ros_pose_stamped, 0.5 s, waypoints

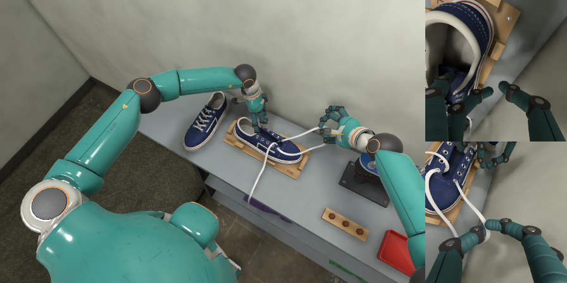R 631 -151 948, 43 60 -67, 69 26 67, 14, tips 0 -17 146, 12 -8 134, -12 37 146. L 609 45 863, 13 -28 -95, 93 37 2, 37, tips 0 12 145, 12 -73 147, -12 -12 146. Base. Camera 144 -131 1693, 31 31 -90, 54 -84 -10
right_pose: {position: {x: 0.6314, y: -0.1512, z: 0.9484}, orientation: {x: 0.457, y: 0.793, z: 0.402, w: 0.037}}
right_gripper: {position: 0.0144}
right_thumb: {thumb_x: 0.0000, thumb_y: -0.0166, thumb_z: 0.1458}
right_index: {index_x: 0.0115, index_y: -0.0077, index_z: 0.1337}
right_middle: {middle_x: -0.0115, middle_y: 0.0374, middle_z: 0.1465}
left_pose: {position: {x: 0.6090, y: 0.0447, z: 0.8631}, orientation: {x: 0.557, y: 0.815, z: -0.080, w: 0.134}}
left_gripper: {position: 0.0374}
left_thumb: {thumb_x: 0.0000, thumb_y: 0.0124, thumb_z: 0.1453}
left_index: {index_x: 0.0115, index_y: -0.0726, index_z: 0.1471}
left_middle: {middle_x: -0.0115, middle_y: -0.0116, middle_z: 0.1463}
base: {forward: 0.0000, left: 0.0000, turn_left: 0.000}

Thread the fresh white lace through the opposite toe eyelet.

right_pose: {position: {x: 0.6261, y: -0.1398, z: 0.9558}, orientation: {x: 0.535, y: 0.796, z: 0.282, w: 0.010}}
right_gripper: {position: 0.0133}
right_thumb: {thumb_x: 0.0000, thumb_y: -0.0157, thumb_z: 0.1456}
right_index: {index_x: 0.0115, index_y: -0.0084, index_z: 0.1332}
right_middle: {middle_x: -0.0115, middle_y: 0.0380, middle_z: 0.1465}
left_pose: {position: {x: 0.6095, y: 0.0449, z: 0.8629}, orientation: {x: 0.557, y: 0.815, z: -0.080, w: 0.135}}
left_gripper: {position: 0.0367}
left_thumb: {thumb_x: 0.0000, thumb_y: 0.0127, thumb_z: 0.1458}
left_index: {index_x: 0.0115, index_y: -0.0722, index_z: 0.1455}
left_middle: {middle_x: -0.0115, middle_y: -0.0118, middle_z: 0.1464}
